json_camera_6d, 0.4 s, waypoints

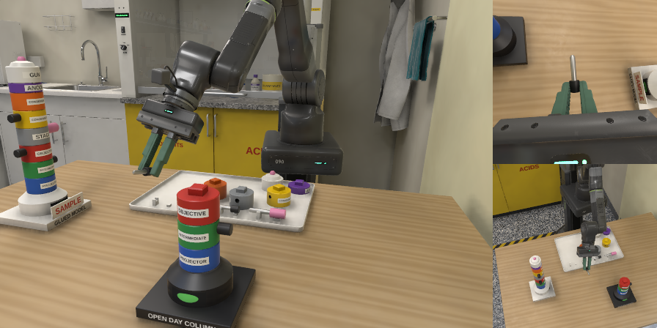R -176 7 660, -35 91 -21, -92 -30 23, 14. Base. Camera 331, 1 -96 -28
{"arm": {"position": [-0.176, 0.007, 0.660], "rotation": [-0.148, -0.272, -0.951, -0.924, -0.304, 0.231], "gripper": 0.014}, "base": [0.000, 0.000, 0.000]}

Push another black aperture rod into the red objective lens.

{"arm": {"position": [-0.177, 0.006, 0.617], "rotation": [0.280, -0.236, -0.931, -0.934, -0.293, -0.207], "gripper": 0.000}, "base": [0.000, 0.000, 0.000]}
